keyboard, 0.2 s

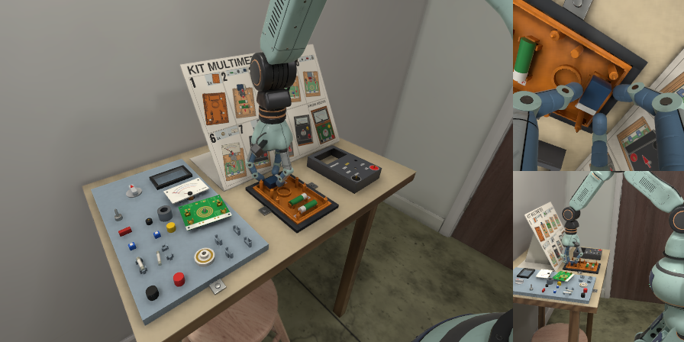R 33 384 557, 1 100 -3, -60 3 80, 38, tips 0 -29 146, 22 15 145, -22 15 146. Camera 399, -1 55 83, 100 1 0

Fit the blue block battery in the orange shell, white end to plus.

> r6 z4 thumb 0 -1 0 index 1 0 0
